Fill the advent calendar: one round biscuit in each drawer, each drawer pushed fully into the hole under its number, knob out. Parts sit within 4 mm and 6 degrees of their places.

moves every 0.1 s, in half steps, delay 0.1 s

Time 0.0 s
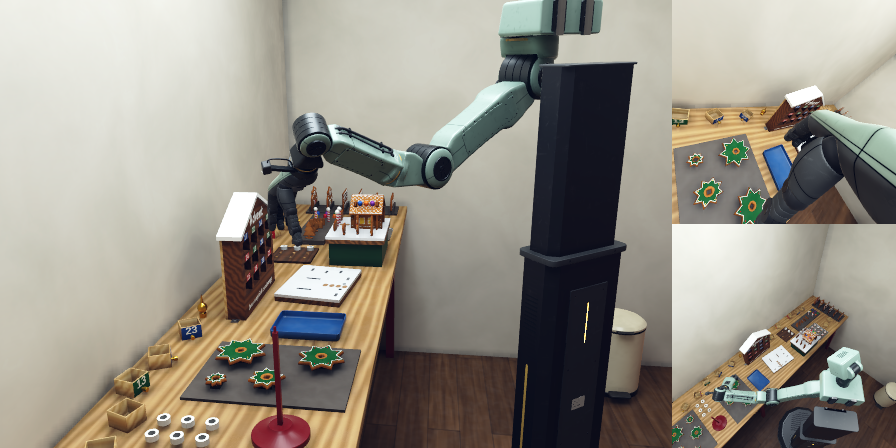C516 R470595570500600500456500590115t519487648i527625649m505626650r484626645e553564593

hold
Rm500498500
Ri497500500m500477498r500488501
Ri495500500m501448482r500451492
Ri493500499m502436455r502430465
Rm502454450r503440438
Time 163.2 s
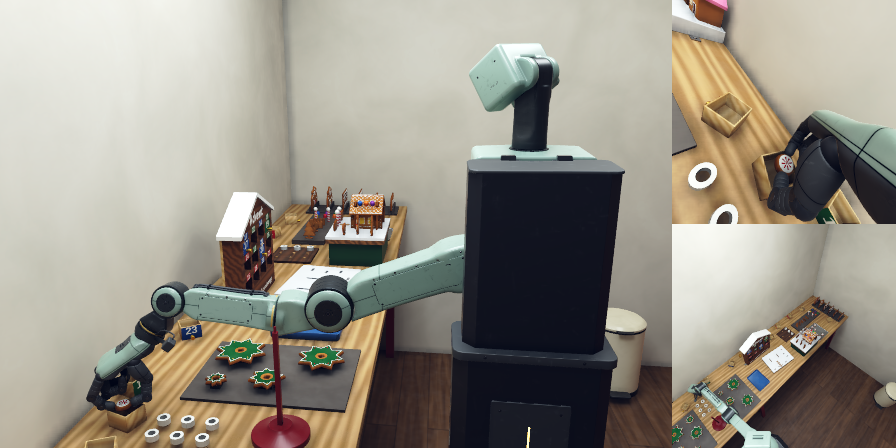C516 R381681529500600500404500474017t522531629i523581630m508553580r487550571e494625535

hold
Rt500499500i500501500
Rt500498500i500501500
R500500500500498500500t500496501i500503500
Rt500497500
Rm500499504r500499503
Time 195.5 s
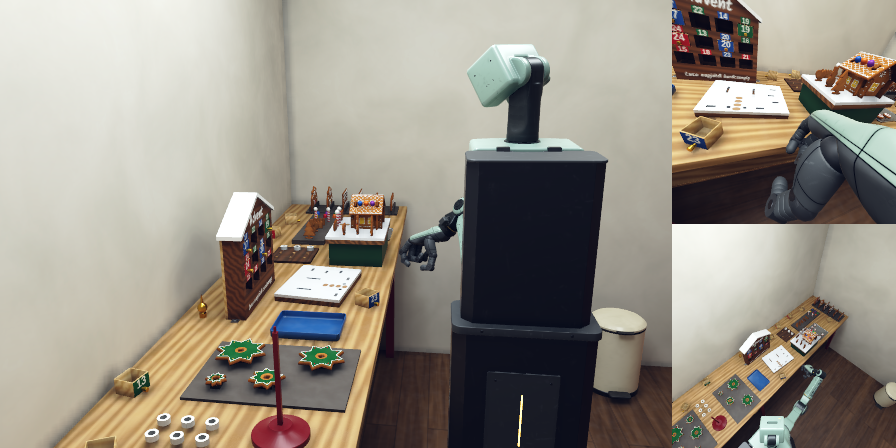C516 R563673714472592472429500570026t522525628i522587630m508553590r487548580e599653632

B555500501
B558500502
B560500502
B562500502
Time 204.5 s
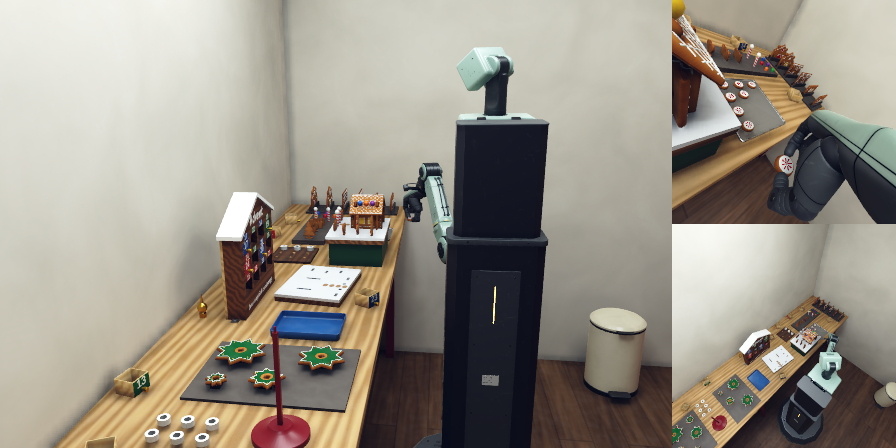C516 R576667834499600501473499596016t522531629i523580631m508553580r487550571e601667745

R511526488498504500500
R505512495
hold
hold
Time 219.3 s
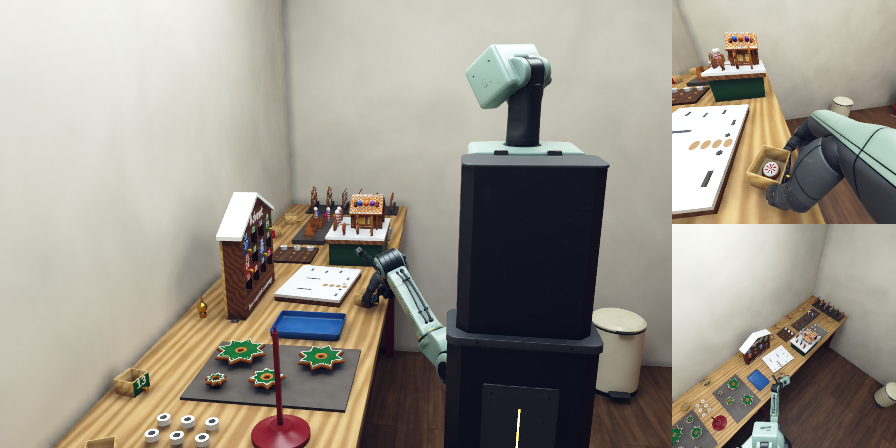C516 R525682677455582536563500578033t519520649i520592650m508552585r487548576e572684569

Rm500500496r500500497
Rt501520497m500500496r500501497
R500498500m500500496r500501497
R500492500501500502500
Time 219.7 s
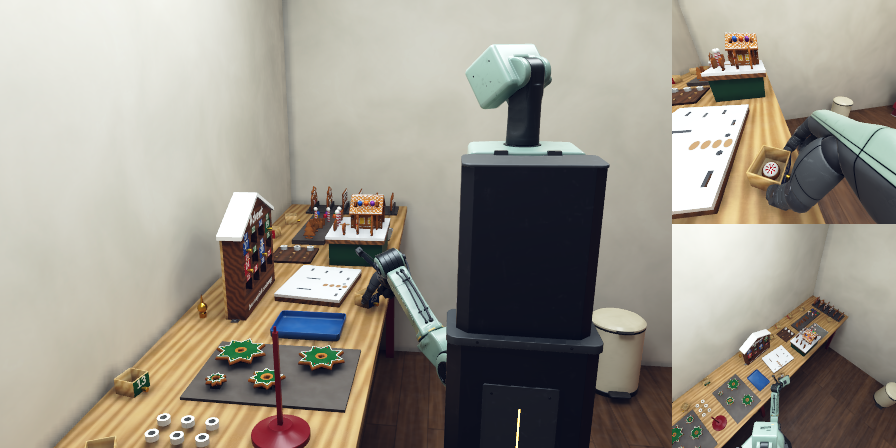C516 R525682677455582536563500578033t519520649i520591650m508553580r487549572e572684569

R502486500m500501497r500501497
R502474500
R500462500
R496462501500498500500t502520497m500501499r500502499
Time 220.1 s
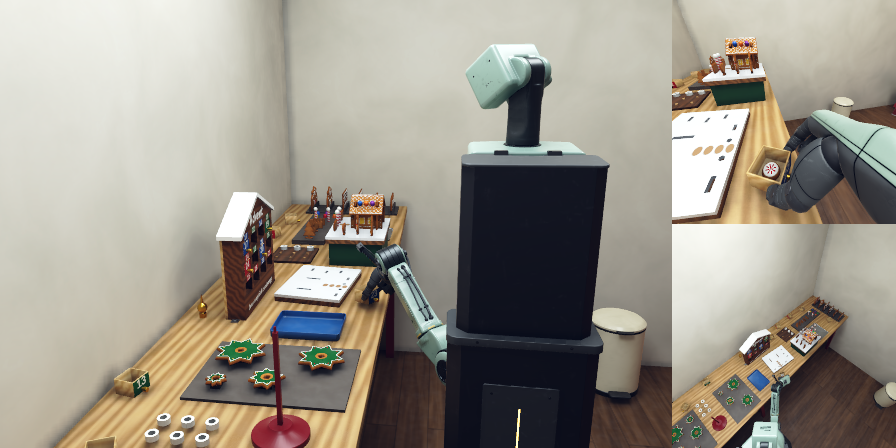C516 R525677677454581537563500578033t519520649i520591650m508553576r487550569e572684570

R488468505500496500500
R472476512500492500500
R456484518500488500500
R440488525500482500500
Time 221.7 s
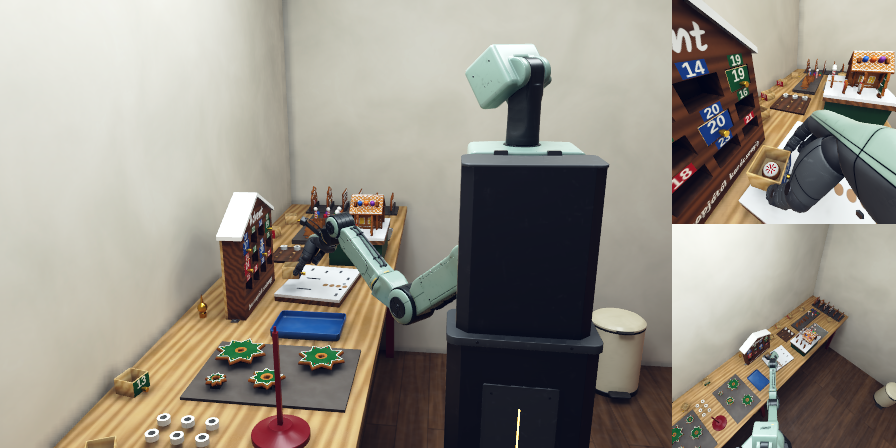C516 R464664700442581503507501600034t519520649i520592650m508554576r487552568e546655603

R457496508
R470500505
R483500504
R491500502
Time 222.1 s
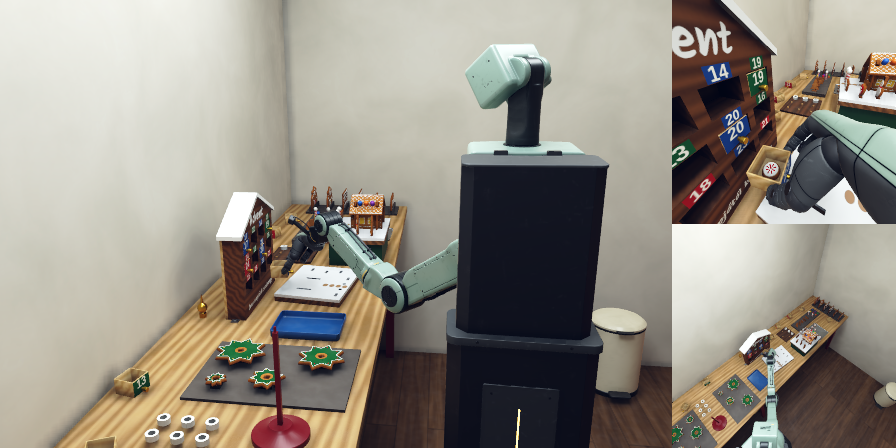C516 R456664702442581502504500600034t519520649i520592650m508554576r487552568e541649606

R498500500
hold
hold
hold
R491504504499498506500
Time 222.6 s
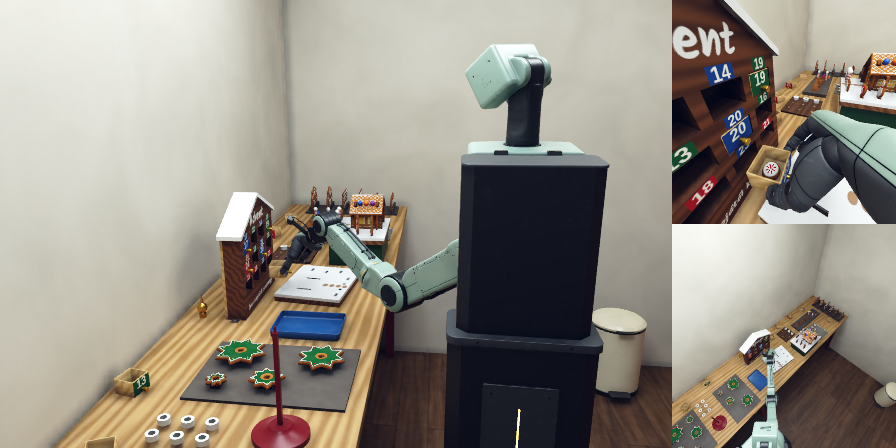C516 R455663702442581503505500600034t519520649i520592650m508554576r487552568e540648606

R484508508499496512500
R485508509501498515500
R489508503501500515500
R492506500502500511500
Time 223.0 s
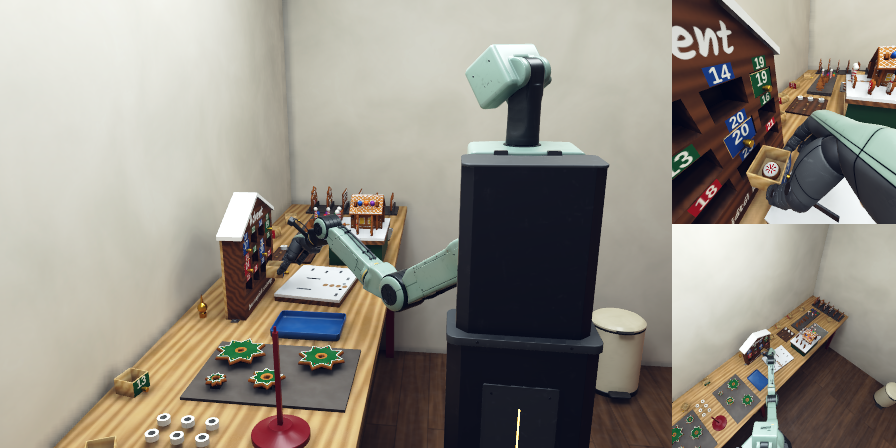C516 R452665704436577501503501600034t519520649i520592650m508554576r487552568e541648607

R494502501
R495502503
R495504505
R495502505
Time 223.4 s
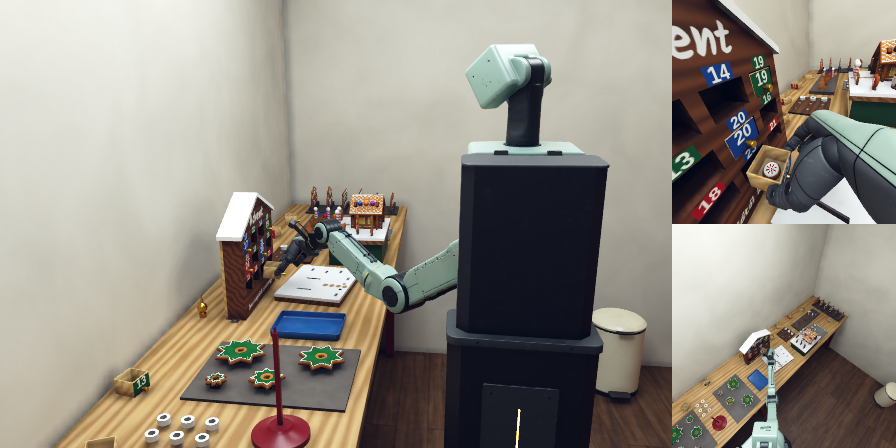C516 R450666704432574502503500600034t519520649i520592650m508554576r487552568e541649606

R491498504499502496500
R487494501498504489500
R482492500499506485500
R476492498499510487500
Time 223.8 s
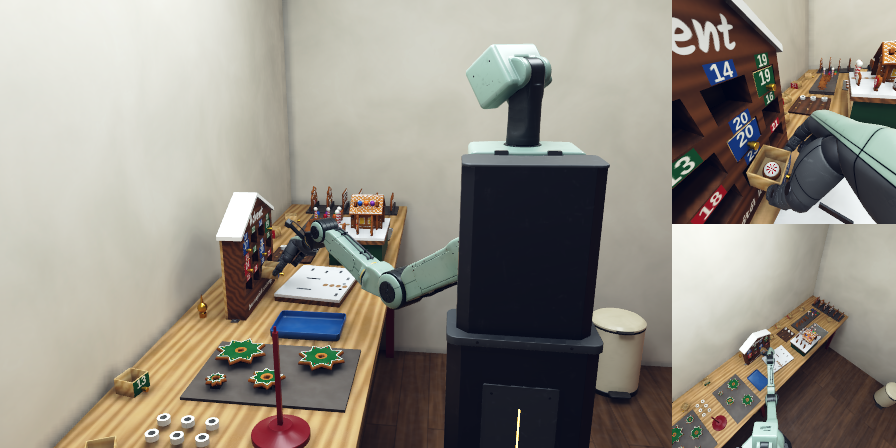C516 R448666705435576502504501600034t519520649i520591650m508554576r487552568e539646607

R474494496500514492500
R474496498501514496500
R478498499500510498500
R486498499
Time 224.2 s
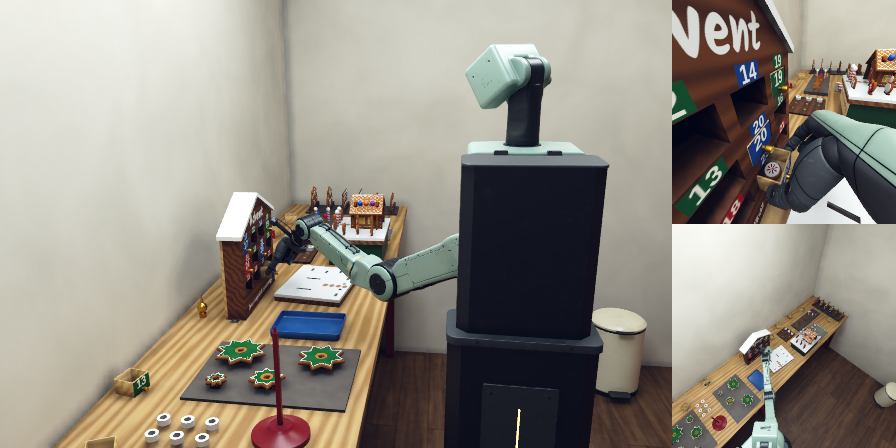C516 R443665704441580507513501599034t519520649i520591650m508554576r487552568e532640607

hold
hold
hold
hold
Rt502515498i502486498
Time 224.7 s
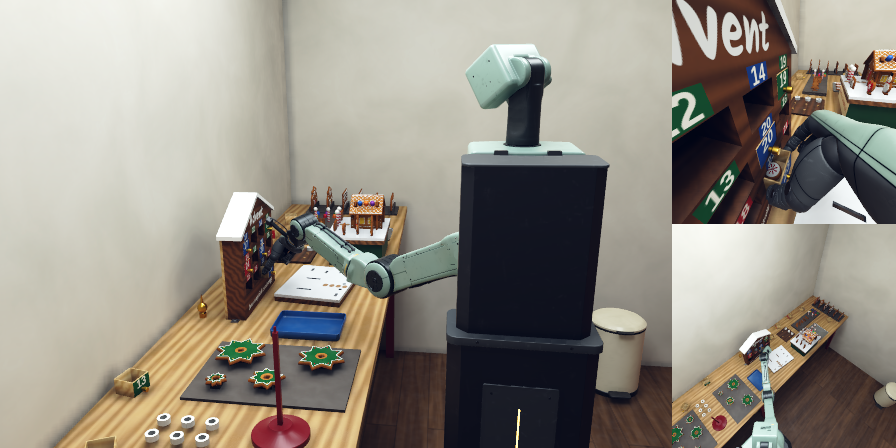C516 R441664704441580508515501599034t519520649i520591650m508554576r487552568e531638607

Rt500505500i500495500
Rt500499500i500501500
hold
Rt500499500i500501500
hold
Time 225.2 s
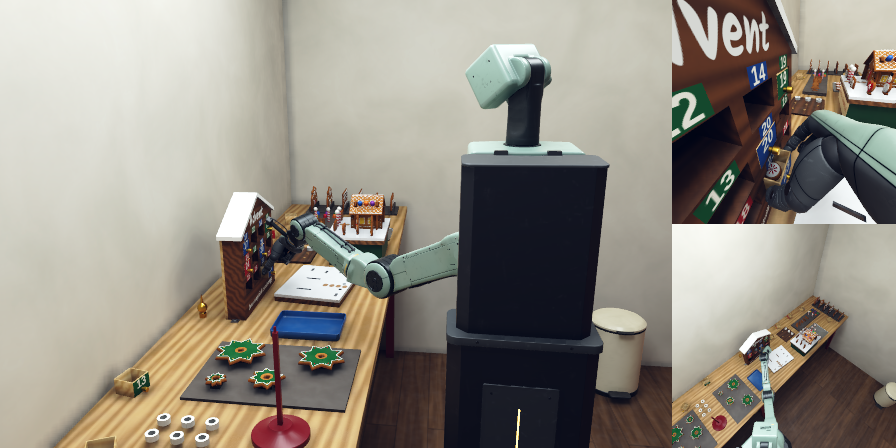C516 R441664704441580508515500599037t519518649i520594650m508554576r487552568e531638607

Rt500497500i500503500
Rt500495500i500505500m500499504r500498503
Rt500496500m500498508r500499506
Ri500502500m500498509r500499506
R502500499m500499508r500499507
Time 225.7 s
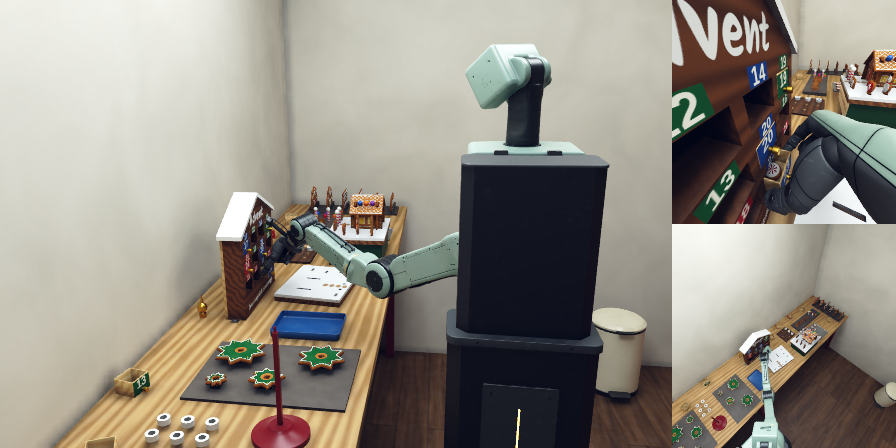C516 R441664704441580508515501599043t519514649i519598650m508553582r487551572e531638607

R511500497m500500506r500498505
R522498495498500500500r500498505
R529494493490494498500
R531492489484488498500
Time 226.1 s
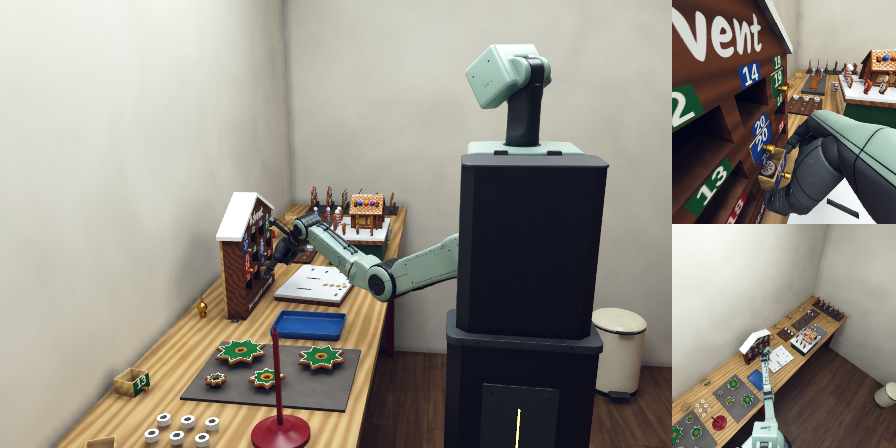C516 R444664703441581507514502599043t519513649i519598650m508552589r487548579e532640606

R518492478488490499500m500500501
R501496469
R489498470
R481500479
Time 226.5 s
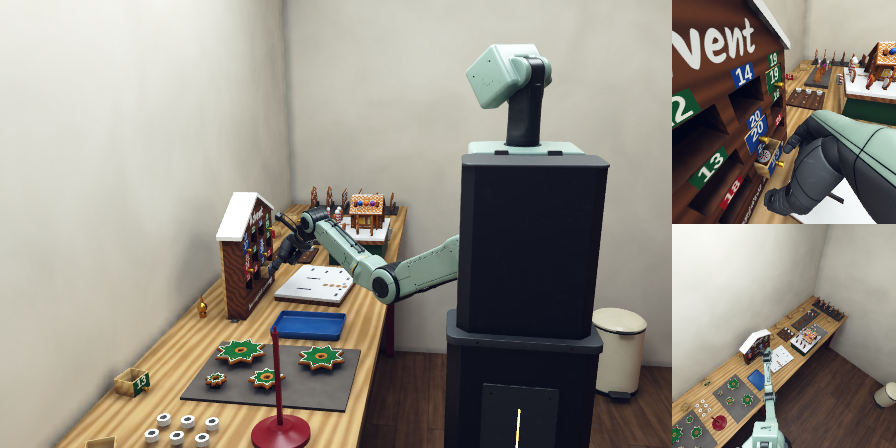C516 R447663698442581498509509599043t519513649i519598650m508552590r487548580e535643606

R476500488
R476500496
R477500501
R477498501
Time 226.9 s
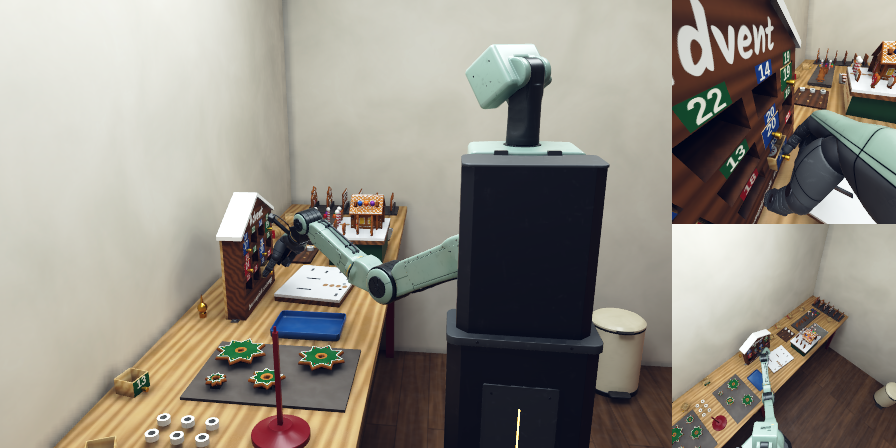C516 R442663696442582498509509599043t519513649i519598650m508552590r487548580e532641605

R481498502
R487500501
hold
hold
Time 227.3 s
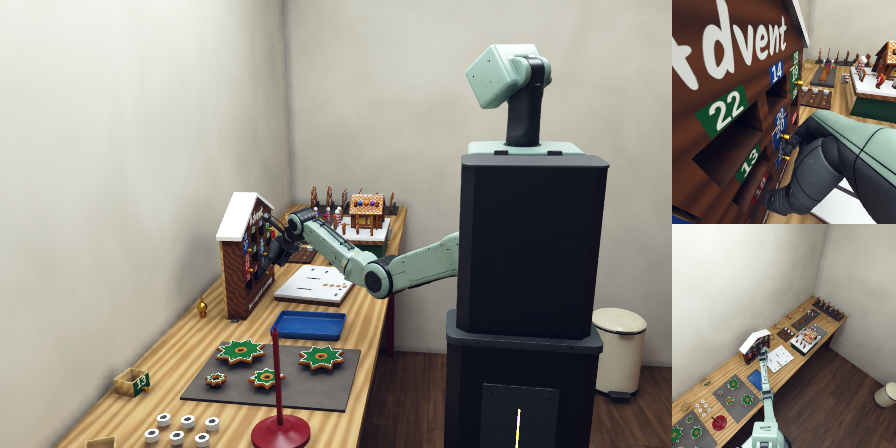C516 R439663696442582498509509599043t519513649i519598650m508552590r487548580e530638606

R498500501
hold
R500500500
R509500498
R519498497i501501500
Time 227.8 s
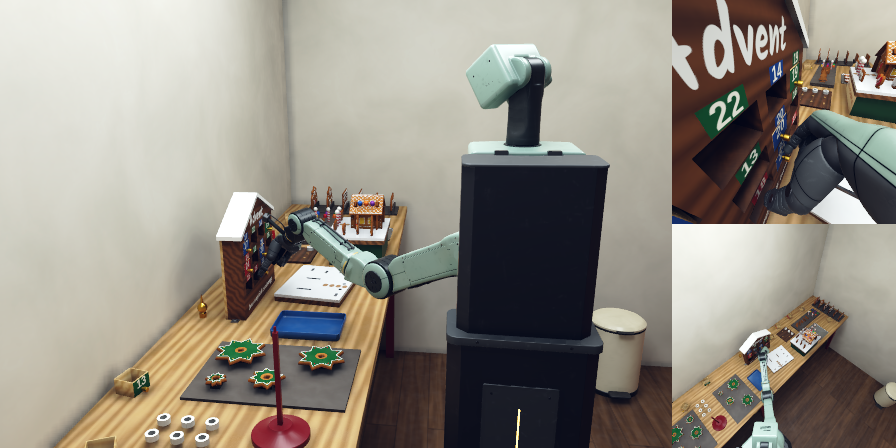C516 R439663696442582498509509599043t519513649i519598650m508552590r487548580e530638606

R534500494
R543498492t500499500i500502500
R536480496501502496500t501498500i500503500
R522460501502506490500
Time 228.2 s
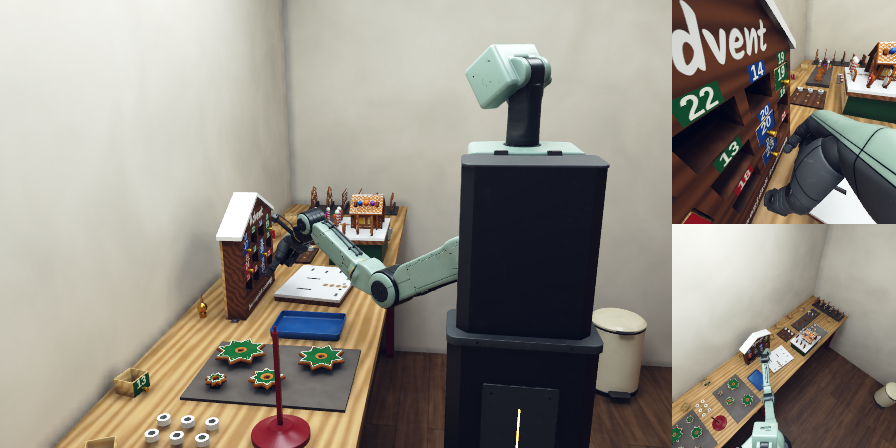C516 R446662695442582499509508599044t519513649i520599650m508552590r487548580e534644604

R507436504502512484500t500498500
R498414508503516480500
R498400510504518476500
R498396508504518476500
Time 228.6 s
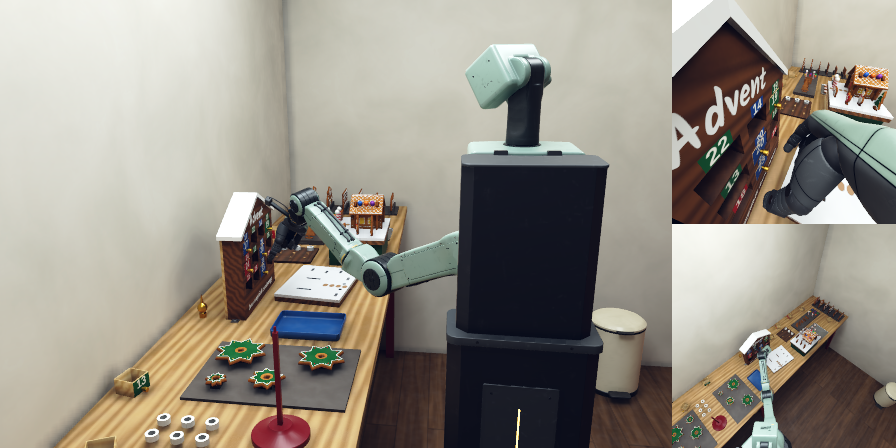C516 R448647696453588506520504598047t519511649i520601650m508552590r487548580e529637606

R500398508502518476500
R502402509502518476500
R502412509501516480500
R501428506500512482500
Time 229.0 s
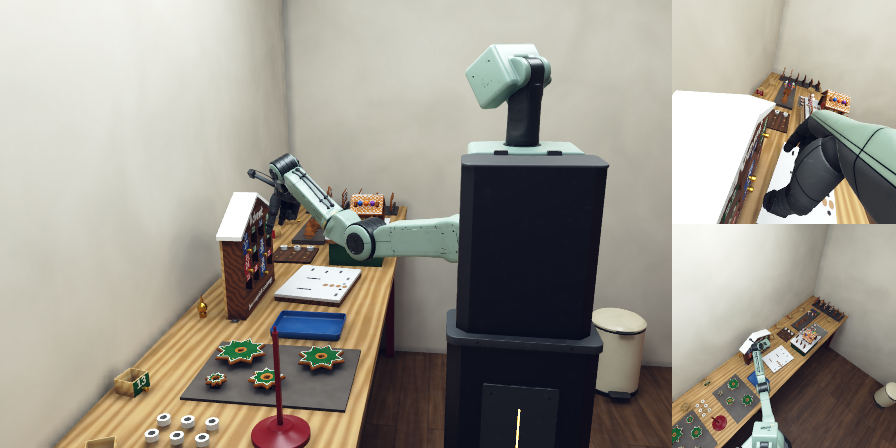C516 R449625699470595512533498594047t519511649i520601650m508552590r487548580e518613608

R503452505499508487500
R502472500499506494500
R500488500
hold
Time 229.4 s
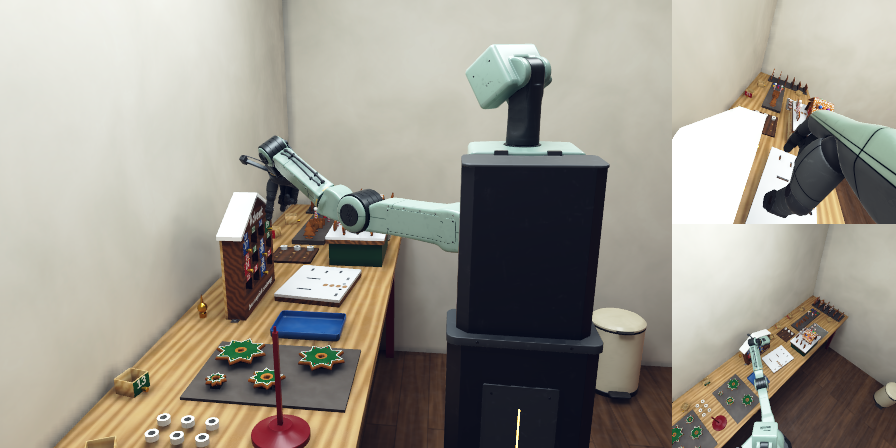C516 R450616699479597513539496592047t519511649i520601650m508552590r487548580e514594609

hold
hold
hold
B502500500
B504500500
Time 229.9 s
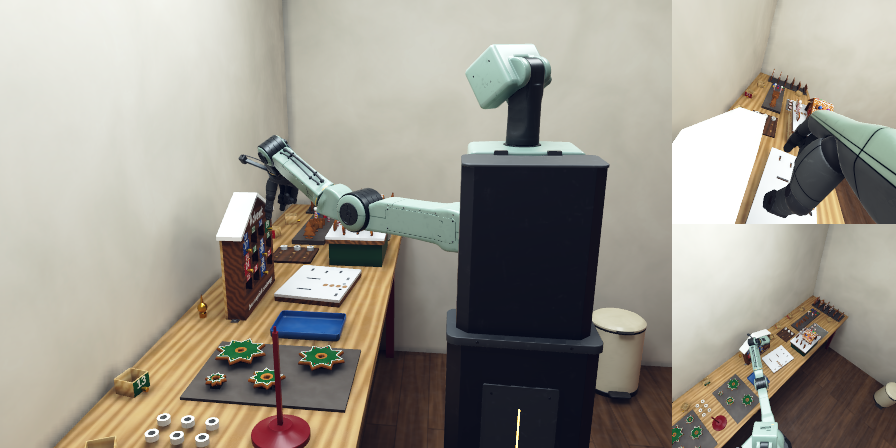C516 R450616699479597513539496592047t519511649i520601650m508552590r487548580e514594609

R501500502 B508500500
B511500500
B515500500
B518500500
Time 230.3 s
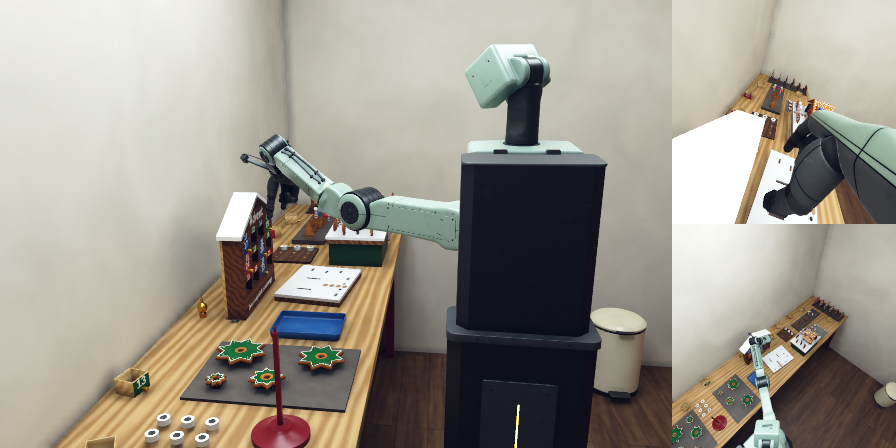C516 R451616703479597513539496592047t519511649i520601650m508552590r487548580e515594612

B521500500
B524500501
B527500501
B530500500
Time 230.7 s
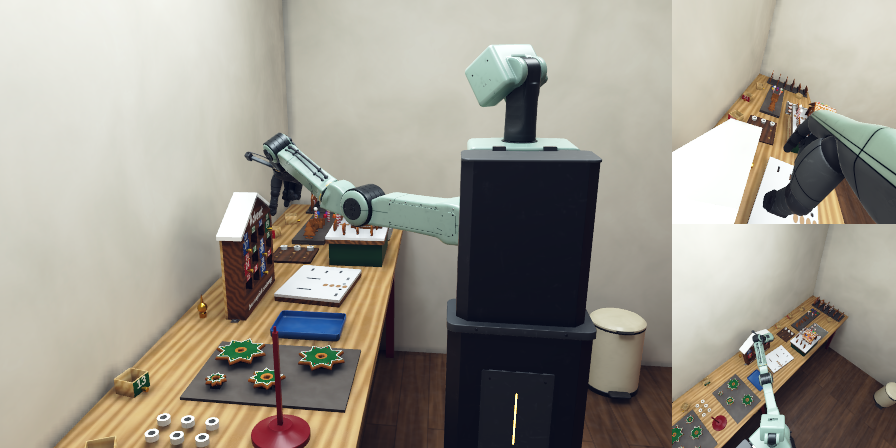C516 R453616713479597513539496592047t519511649i520601650m508552590r487548580e517594621

B533500500
B536500500
B539500500
B542500501
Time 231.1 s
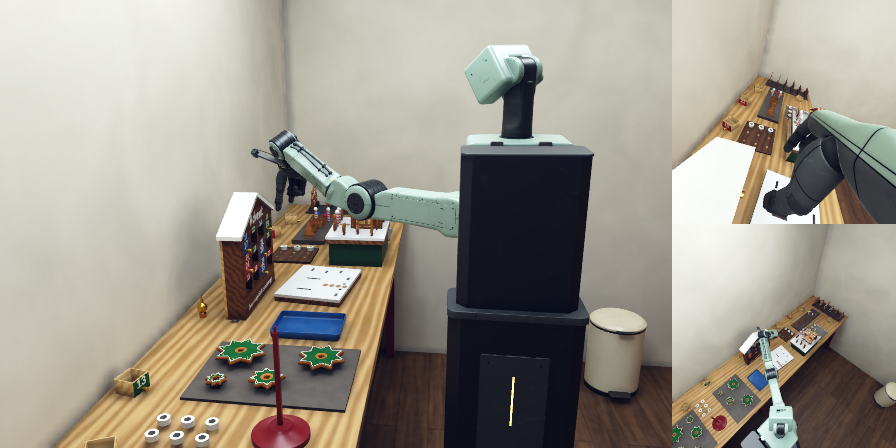C516 R456616728479597513539496592047t519511649i520601650m508552590r487548580e519594635

B544500501
B547500500
B549500500
B551500501
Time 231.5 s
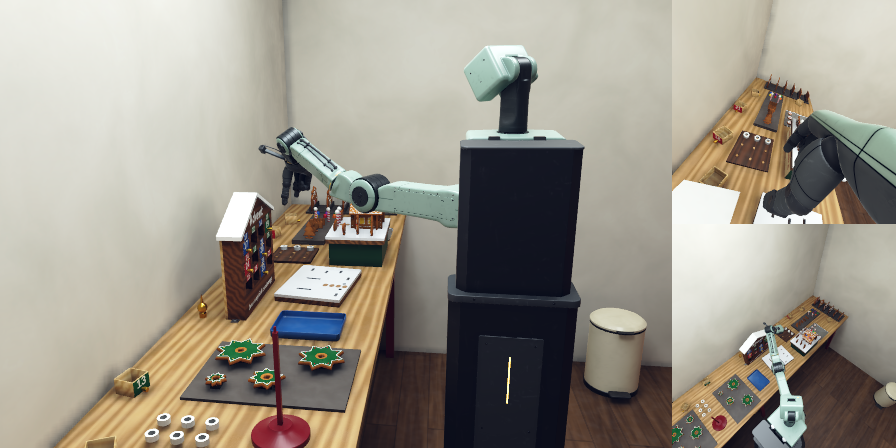C516 R459616748479597513539496592047t519511649i520601650m508552590r487548580e523594655

B553500501
B555500500
B557500500
B559500501
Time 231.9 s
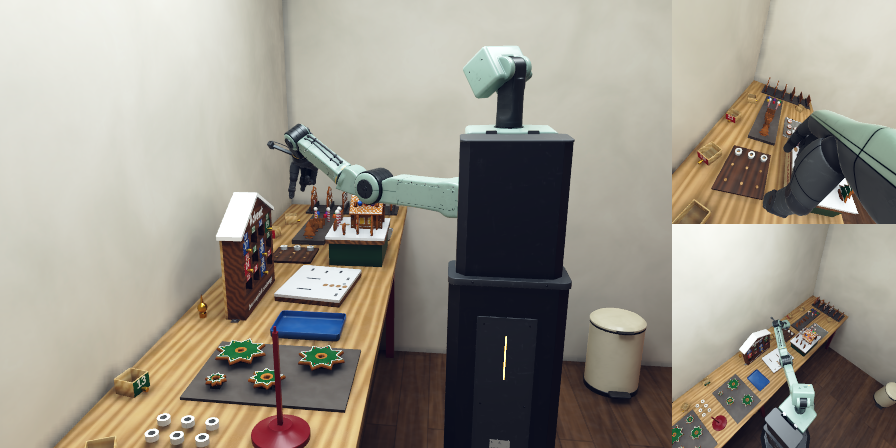C516 R464616771479597513538496592047t519511649i520601650m508552590r487548580e527594678

B561500501
B562500500
B562500500
B563500501
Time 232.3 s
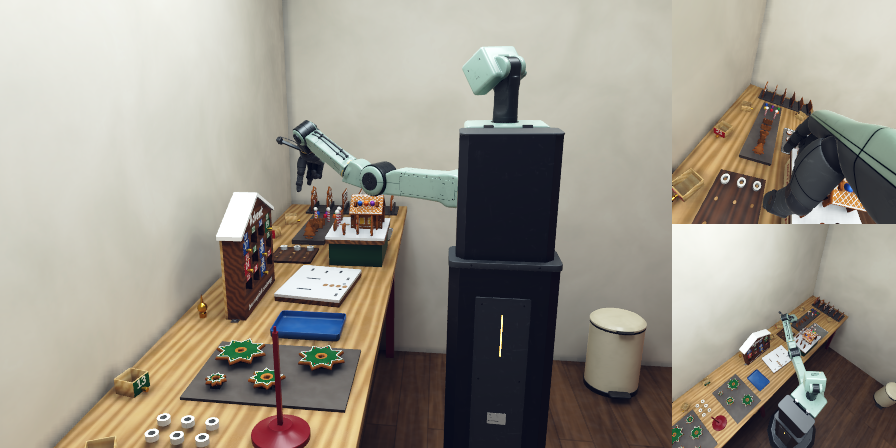C516 R469616799479597513538496592047t519511649i520601650m508552590r487548580e532594704

B564500501
B566500501
B567500500
B567500500
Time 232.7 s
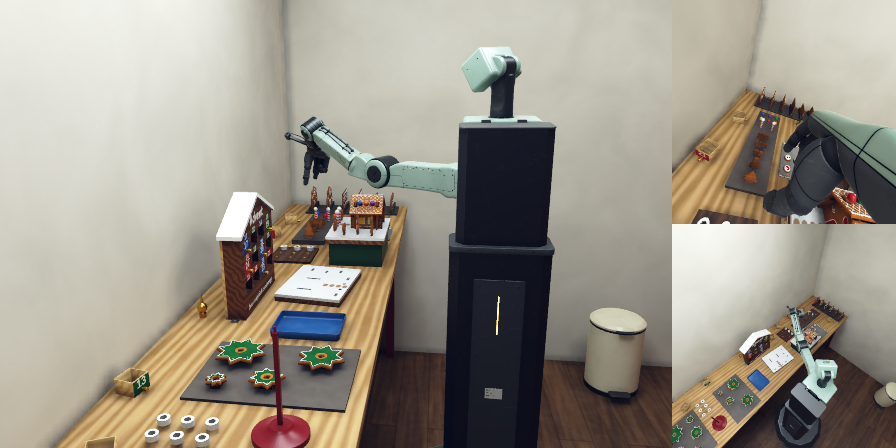C516 R474616827479597513538496592047t519511649i520601650m508552590r487548580e538594733

B566500501
B566500501
B566500501
B566500501
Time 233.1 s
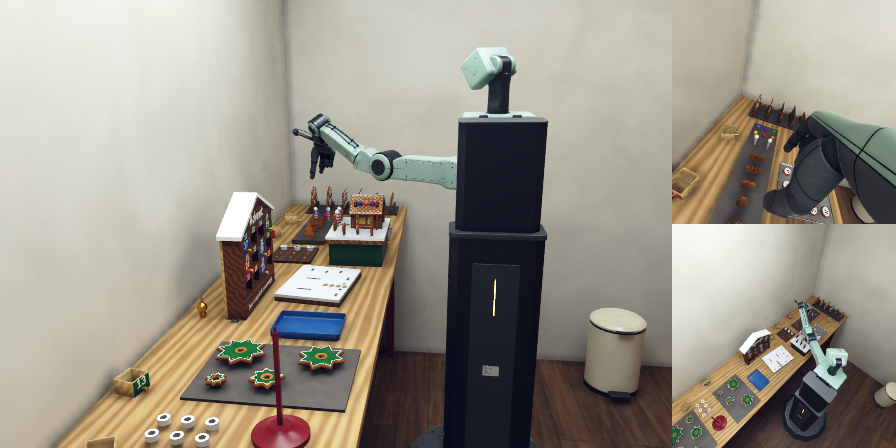C516 R479616856479597513538496592047t519511649i520601650m508552590r487548580e543594762

B566500500
B565500500
B564500501
B563500501
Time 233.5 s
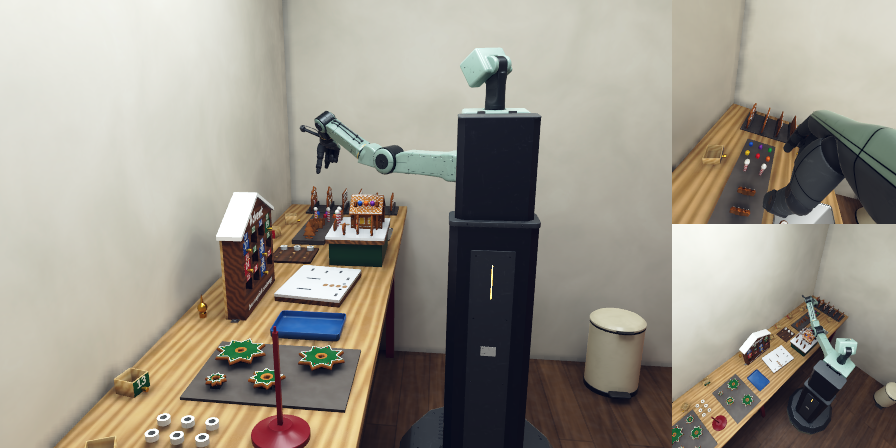C516 R484616885479597513538496592047t519511649i520601650m508552590r487548580e548594791

B562500500
B561500500
B560500501
B558500501
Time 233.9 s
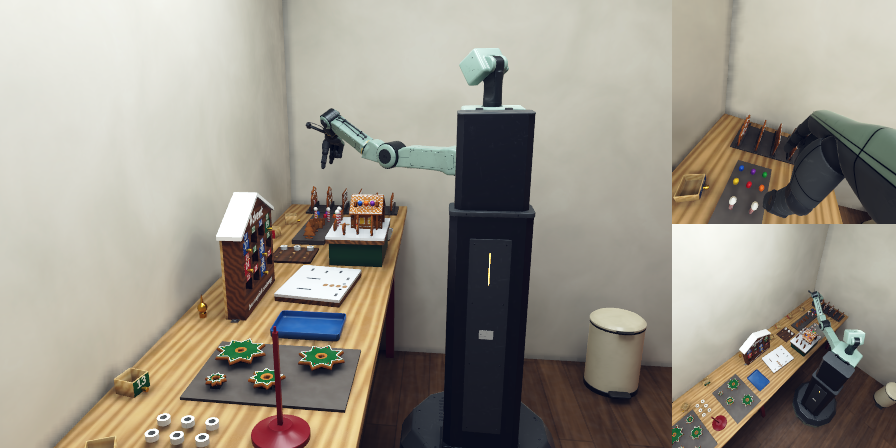C516 R489616912479597513538496593047t519511649i520601650m508552590r487548580e553594819

B556500500
B554500500
B552500501
B550500501
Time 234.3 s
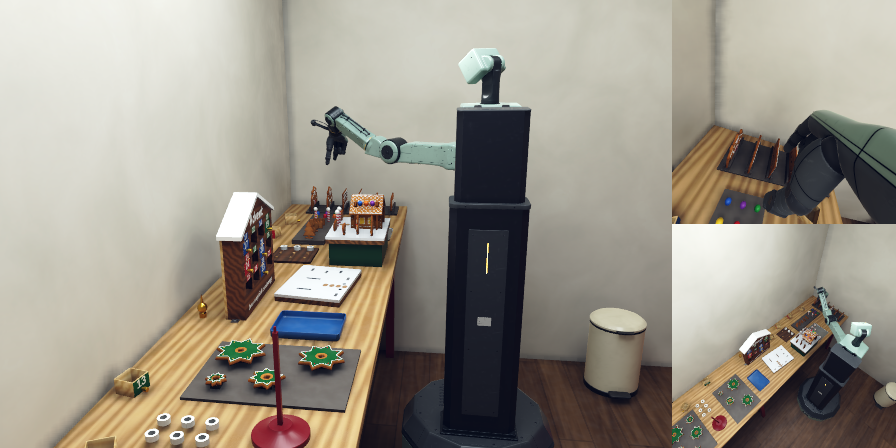C516 R493616936479597513538496593047t519511649i520601650m508552590r487548580e558594843

B547500500
B545500500
B543500500
B540500500
